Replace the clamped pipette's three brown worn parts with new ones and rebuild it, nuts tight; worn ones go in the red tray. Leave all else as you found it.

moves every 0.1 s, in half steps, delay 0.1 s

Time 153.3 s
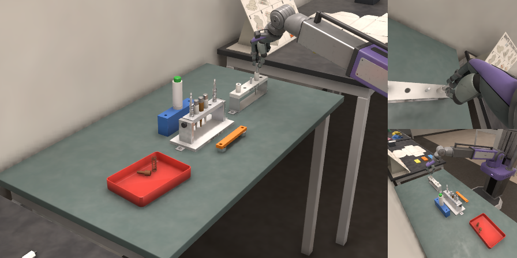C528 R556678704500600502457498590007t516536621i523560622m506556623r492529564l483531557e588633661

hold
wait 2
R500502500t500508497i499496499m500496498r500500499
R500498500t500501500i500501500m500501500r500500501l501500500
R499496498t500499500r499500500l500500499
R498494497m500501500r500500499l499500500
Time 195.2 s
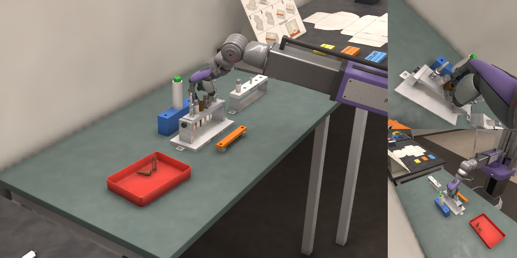C528 R504682629502600505418499557020t515531622i524565623m506565623r492532578l482532570e551636605

Rt500504500i500495499m500496500
Rt500504500m500496500
Rt500504500i500497499m500496500
Rt500499500i500504501m500498500
Rt500506498i499501501m500498499r500499499
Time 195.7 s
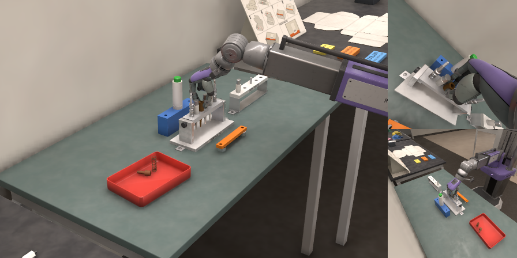C528 R504682629502600505418499557013t515533623i524561622m506561623r492532578l482532570e551636605

Rt501513495i499497499m500494497r500499496l501499497
hold
Rt500509497i500497499r500499496l502499496
R503486501t500510496i499496499r500499496l502499496
R503466501r500499496
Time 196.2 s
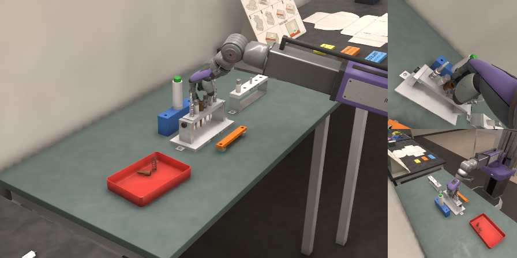C528 R504681629502600505418499557011t516536621i523562622m507561623r492530574l483531565e551636605

R503444501r500499496l501499496
R503432501499500498500i500496499m499493497r500499496l501499496
R504420502496500500500
R504408507488500503500r500499496l500500498
R505402504480500505500t501511496r500499496l500501498
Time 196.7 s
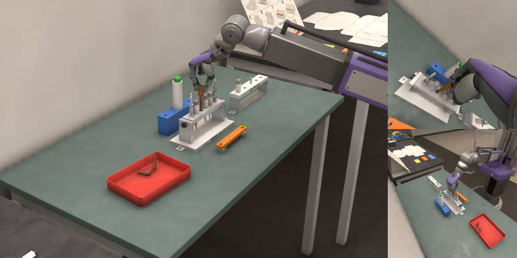C528 R504666629502600502418500557011t516536621i524561622m506561623r492529570l484530560e551624606

R506398494475500508500t501512496i499496499m500492497r500499496
R504404475468500509500t501513495i499495499m500492496r500500496l500501499
R501420458466500509500t501514494i499494499m500491496l500501499
R495444440464500510500
R492466428462500511500t501515494i499493498m499490496r500500497
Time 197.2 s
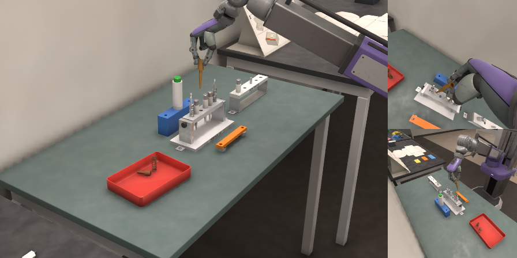C528 R504643620495597475417510555010t516536621i524561623m507561622r492528565l483531557e553602612

R488490424462500511500
R483510420460500512500
R477526421460500512500
R472538421462500511500
R464548424462500511500
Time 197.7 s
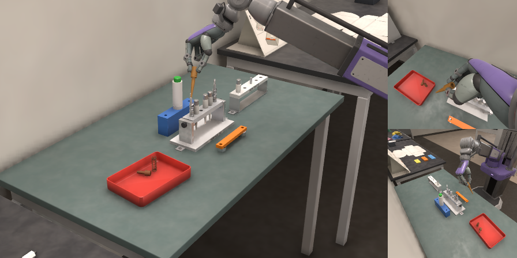C528 R498645599486582445416520551010t516536621i524560622m506561622r492528564l483531557e552609607

R459558427464500510500
R455568431464500510500
R452572433468500509500
R448574435473502509500
R445574435481502507500
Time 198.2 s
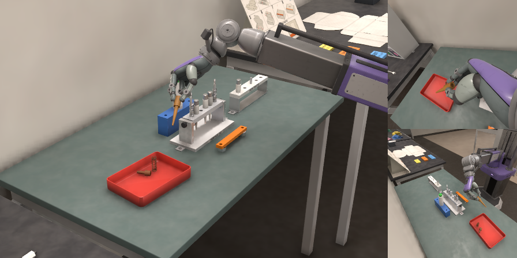C528 R486661581481562424414527544010t516536621i524560622m506561622r492528564l483531557e544630601

R443574434
R440576438497500502500
R447576445
R454578453
R467566468
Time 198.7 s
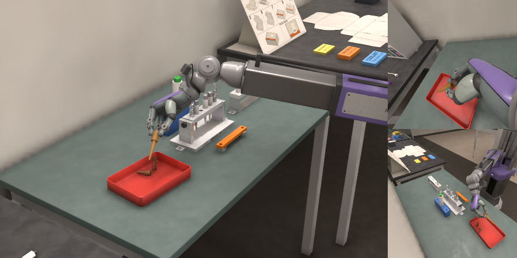C528 R471680566480558421414528542010t516536621i524560622m506561622r492528564l483531557e532648590

R484550484t500514495i499494499r499501499
R497528495
R502512499
hold
hold
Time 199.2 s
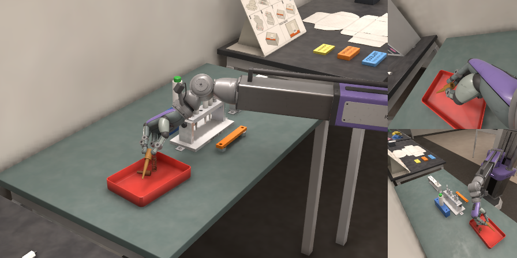C528 R469688563480558421414528542010t515536621i523559622m506561622r492529564l483531557e530655588

hold
R502518499
R502538499
R503548501
R501542502
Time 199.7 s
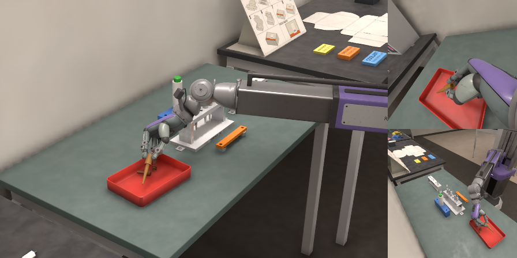C528 R469694563480558421414528542010t515535621i523559622m506561622r492529564l483531557e530660588

R501524502
Rt503517493m500492496
hold
hold
R500500500500500500500
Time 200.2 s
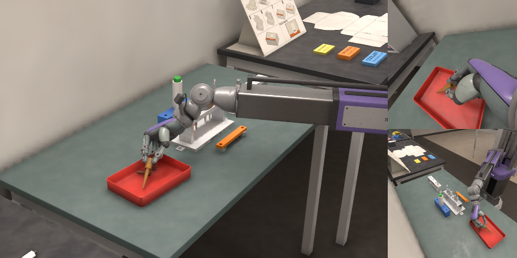C528 R469695564479560423414526543010t515536621i523559622m507561622r491528562l482531556e529661588

hold
R500500500
hold
hold
hold
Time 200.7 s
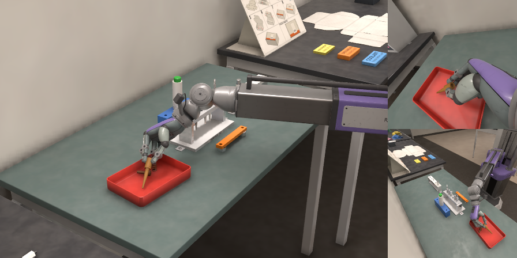C528 R468695564479561423414525544010t515536621i524559622m507561622r492528563l482531556e529660588

R503498501500500500500
hold
hold
hold
R503498501500500500500
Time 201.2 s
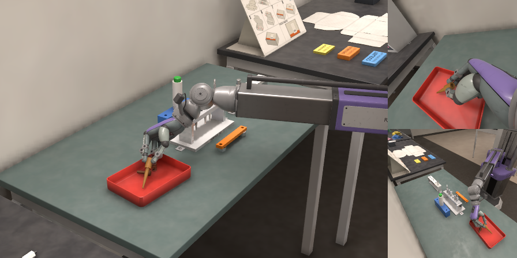C528 R469695564479561424414525544010t515536621i524559622m507561622r492529564l482531557e529660588

hold
hold
hold
Rt502515494m499492497
Rt501507498i499498500m500496499
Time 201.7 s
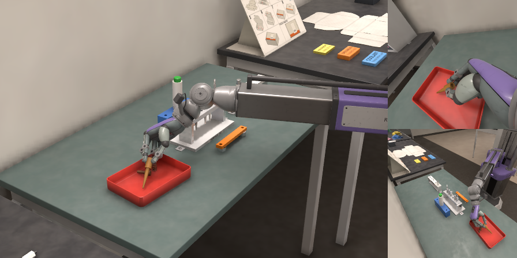C528 R469695565480562424414525544010t515536621i524559622m506561622r492529564l482531557e529660587

Rt500499500i500501500m501500500r500500499l500500499
Rm500501500r500500499l500500499
Rr500500501l500500501
Rt500500499i500501500m500501499r500500501l500500501
Rt500499499i500502500m500502499
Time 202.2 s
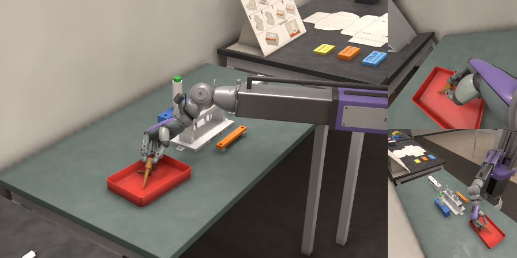C528 R469695565479562424414525544014t515534622i524561623m506563622r492528564l482531557e529660587

Rt500495500i500507501m500506500r500500501l501500502
Rt500493500i500507500m500507500r500501507l501500507
Rt500494501m500504501r500501508l500500505
Rr499502508l500501506
Rr499504510l500500503
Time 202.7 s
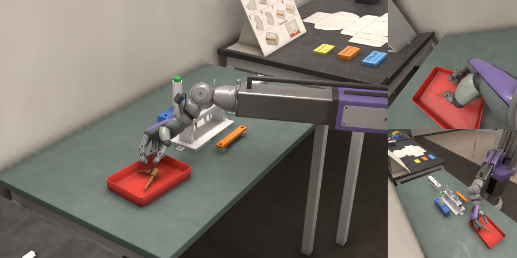C528 R469695565479562424414525544027t514527622i524568623m507569623r492529571l482531562e529660588

Rm500499500r499504510l500501508
Rr500504509
Rr500503506
hold
hold
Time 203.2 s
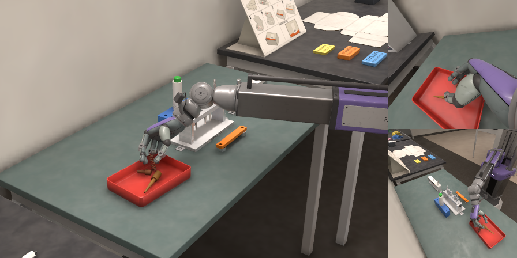C528 R469695565479562424414525544028t514526622i524568623m507569623r491533582l482532570e530660588

R502492496493500500500r500501502
R502480492490500499500r500501501
R507448496495500499500
R512414505505500497500r500498495
R522392517512500497500r500497495
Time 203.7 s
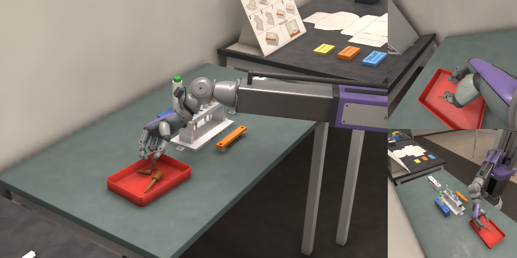C528 R470686564480561423414527544028t514526622i524568623m507569623r491534583l482532570e530652588

R531390528516500495500r500497495
R543398542516500495500
R554408552516500495500
R563418560519500496500
R565430564519498496500
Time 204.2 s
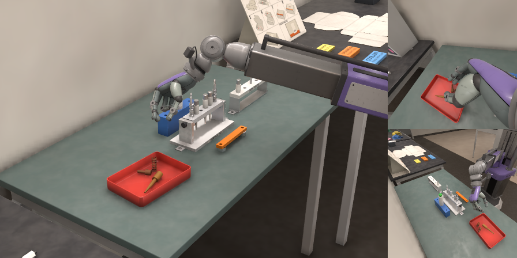C528 R481662575482572433415524548028t514526622i524568623m507569623r491531579l482532570e539627592

R570440572520498495500
R570450575519498493500
R571456581519500493500
R570462584520500495500
R569472587522500494500
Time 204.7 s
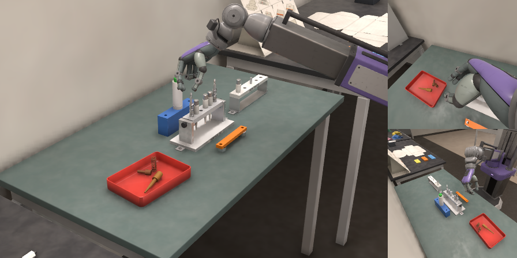C528 R498650595486583446416519551028t514526622i524568623m507569623r491531579l482532570e553613603

R567478591522498494500
R565484594521498492500
R563488595521500492500
R559494597522500494500
R559498600522500494500
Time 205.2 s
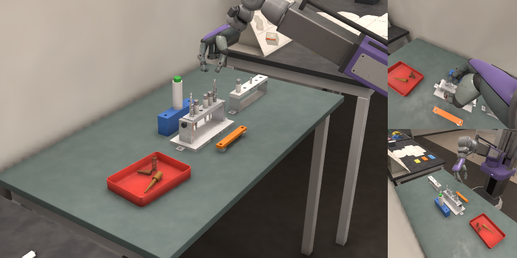C528 R514646619491592463417514554028t514526622i524568623m507569623r491531579l482532570e565607615

R554506600522500494500
R550510601522500494500
R548518602521500492500
R545522601519500493500
R542528598520500495500
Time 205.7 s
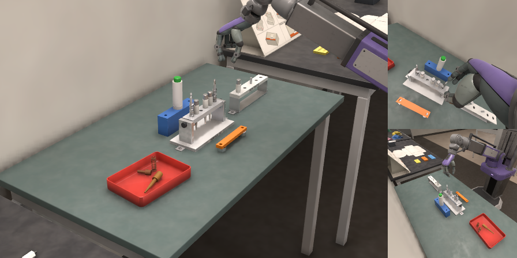C528 R526650645496598480418508556028t514526622i524568623m507569623r491531579l482532570e573609630

R539536598520498495500
R535546595520500495500
R531554593520500495500
R529568581518500494500
R524582569518500494500
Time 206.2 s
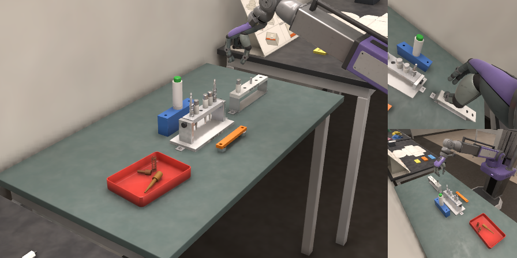C528 R535663670501600496417503556028t514526622i524568623m507569623r491531579l482532570e578620644

R517594548514500496500
R509594523512500497500
R504584507
R503562501
R502538499
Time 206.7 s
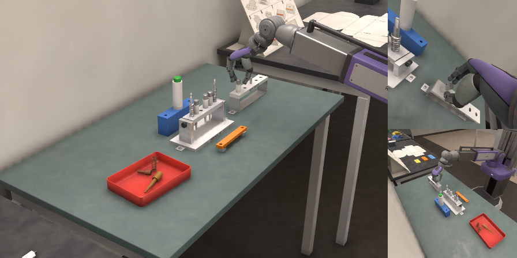C528 R537685677503600504417501556028t514526622i524568623m507569623r491531579l482532570e579639646

hold
R502502499
R502498499
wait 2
Ri500502500
Rt500504500i500498500m500496500
Rt500505500i500497500m500495500
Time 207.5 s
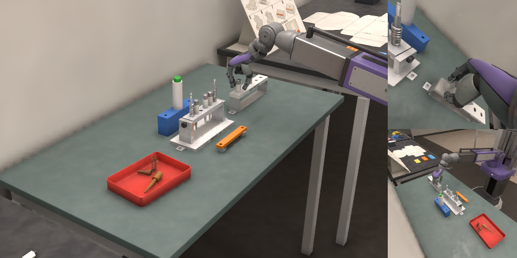C528 R537687677503600504417500556027t515527622i524569623m507568623r491531579l482532570e579640646

Rt500505500m500495500
Rt500505500i500497500m500495500
Rt500504500i500497500m500495500
Rt500504500i500497500m500495500
Rt500499500i500497500m499500500
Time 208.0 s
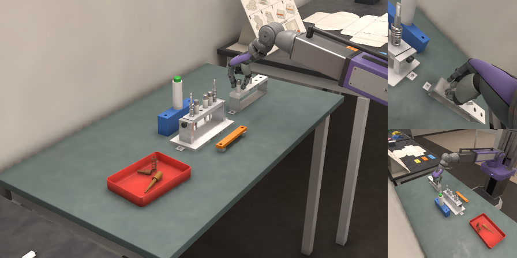C528 R537687677503600504417500556015t515533622i524564623m507561623r491531579l482532570e579640646

Ri500496500
Rm500500499
Ri500496499
Rt501505499i500499500m500497499
Rt501512496i499496499m500494498r501499496l501500498
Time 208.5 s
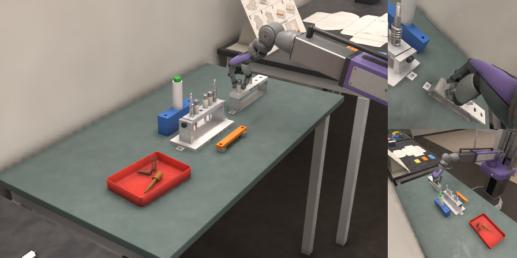C528 R537687677503600504417500556014t515532622i524560622m506561623r491531579l482532570e579640646

Rt502514495i499495499m500493498l502499496
Rt501510497i499495499m500494498r500499496
R503484501t501510496i499494498m499493497r500499496l501499496
R503464501r500499496l501499496
R502442499t501511496i499495499r500499496l501499496
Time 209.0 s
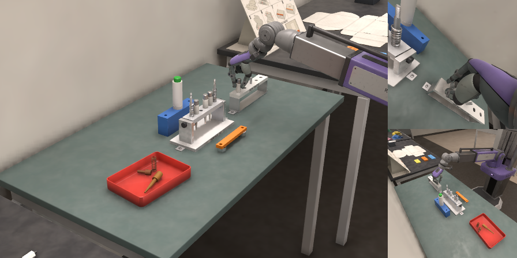C528 R537684677503600504417500556011t515534621i523559622m506560623r492530573l483531564e579638646

R502428499r500499496l501500496
R500418496r500499496l501500497
R494412490i499494498r500499496l500500497
R485406474t501514495i499494498m500493497r500499496l500500498
R474404460t501515494i499493498m500492496r500499496
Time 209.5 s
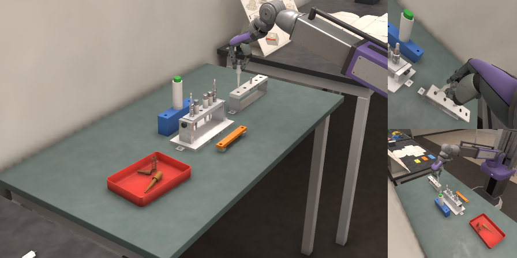C528 R536666675503600504417500556011t515534621i523559622m506560622r492529569l484530559e578625645

R467406448t501516494m500491496r500500496l500501499
R459412438i499493498l500501499
R455418431
R452426426
R449438421r500501497
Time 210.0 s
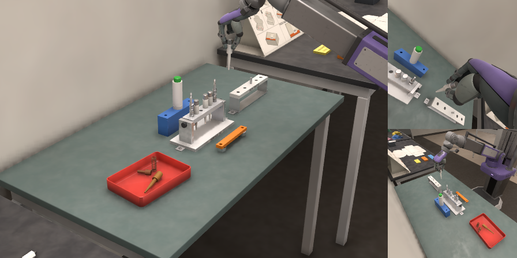C528 R525643659503600504418500557010t515535621i524558622m506560622r492528565l483531557e567602631

R446450416
R442470413
R440494410
R444528417
R456562433
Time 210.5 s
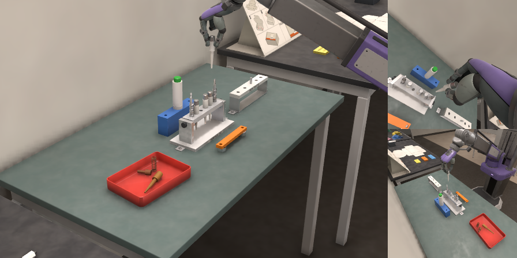C528 R509638637503600504417500556010t515535621i524558622m506560622r492529564l483531556e554598613

R469588451
R482598469t501514495i499494499m499492497
R492588482t501515494m499491496
R498570492i498493498
R502544499
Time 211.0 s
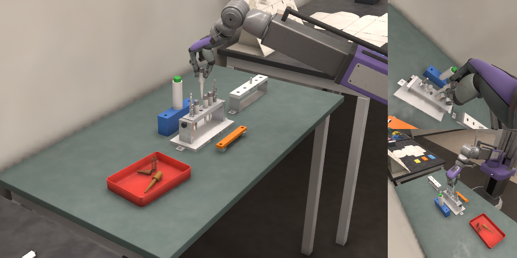C528 R504660629503600504417500556010t514535621i524558622m506560623r492529564l483531556e550617606

R503528501t501512496i499495499m500492497
R503512501t501510497m500493497
Ri499496499
hold
hold
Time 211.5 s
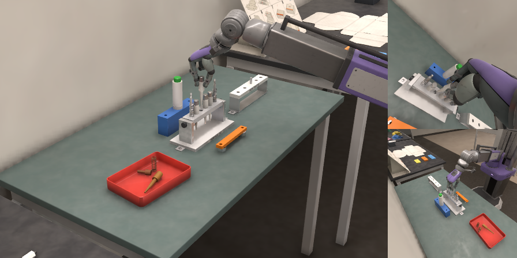C528 R504665629503600504417500556011t514534622i523558622m506560622r492529564l483531556e550621606

hold
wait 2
R500508500502500499500
R497518499503500498500
R497526499
R500528500
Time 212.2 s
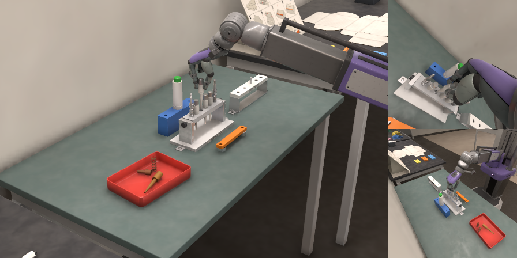C528 R503667629504600505417500556011t514534622i523558622m506560622r492529564l483531556e550623605

R503536501
R504542500
R503542501
R503536501
R503530501
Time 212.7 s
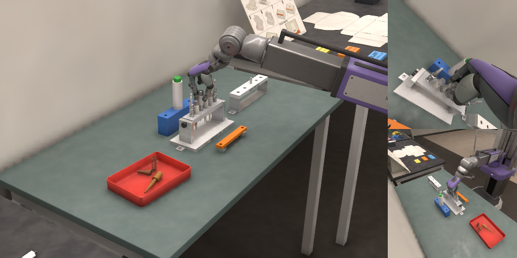C528 R503678629504600505417500556011t514534622i523558622m506560622r492529564l483531556e550633605

R502524499
R502514499
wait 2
Rt501508497i500497499m500495498r500500499
R503498501t500503499i500499500m500498499
Rt500499500i500501500m500501500r499500500l500500499
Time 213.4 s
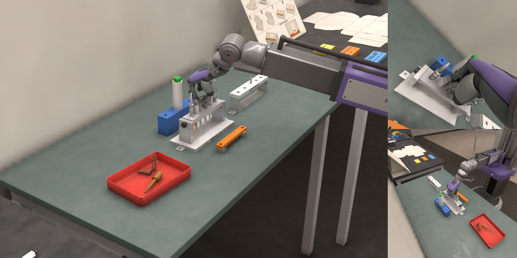C528 R503682629504600506417500556011t514534622i523558622m506560622r492529564l483531556e550636605

Rr499500500l500500499
Rt500499500i500501500m500501500r500500499l500500501
Rt500499500i500501500m500501500r501500500l500500501
Rt500497500i500503501m500503500
Rt501494500i500508501m500507500r500500503l500500502
Rt501495500m500506500r499499506l500500508
Ri500506500r499501509l500500510
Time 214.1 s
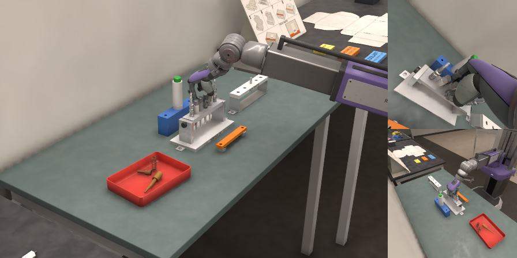C528 R503682629504600506417500556020t514530622i523563623m506565623r493529565l482531557e550636605

Ri500502500r499501504l500501509
Rr500501503l500501506
Rr500501503l500501504
hold
Rr499501503l500501502
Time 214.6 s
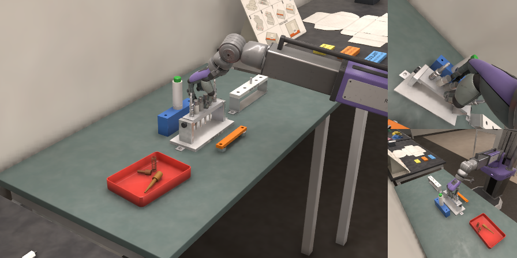C528 R503682629504600506417500556027t515526622i523568623m506569623r492531576l482532569e550636605

Rr499501502l500501502
R503494501
R503482501
R503466501l501500501
R504452500
R508448498
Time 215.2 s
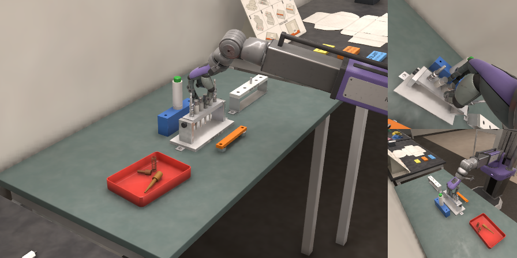C528 R504677629504600506417500556027t515526622i523568623m506569623r491532578l482532570e550631605

R517458493
R523474489
R518486492
hold
hold
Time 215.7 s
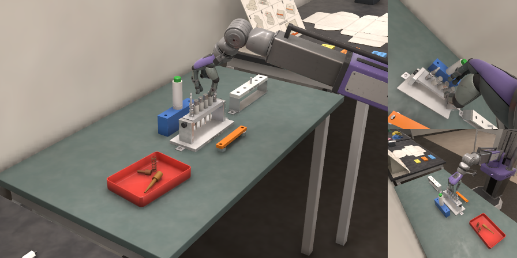C528 R507670627504600506417500556027t515526622i523568623m506569623r491532578l482532570e553626603

hold
Rt500499501i500502500
Rt500492502i499511500m499493497
Rt500479503i496523499m499482488
Rt500470500i496530496m500472472
Rt501472498i495525495m501479473
Ri495514496m501489479
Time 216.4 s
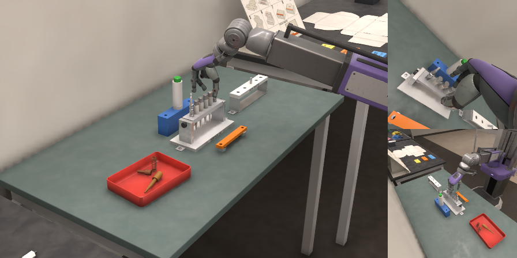C528 R507671627504600506417500556047t514508625i520589623m505550611r491532578l482532570e553626603

Rt500492498m501494489
Rm500496494
hold
R511494496t500503500i500497501m500499498
R530484487t500507500i500494502
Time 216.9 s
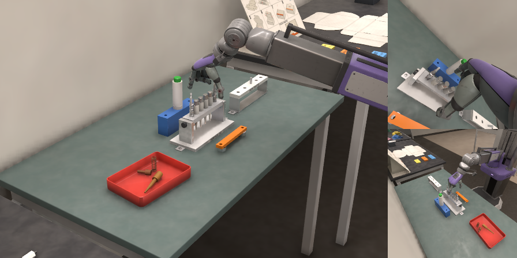C528 R507671627504600506417500556065t515491622i515603619m506536588r491532578l482532570e553626603

R555484475498500501500t500510500i500491502
R575496465497500502500t500511500i500490502
R580524462495500503500t500511500i500491502
R571556467t500511500i500496501
R554582478497500502500t500510500i500496501
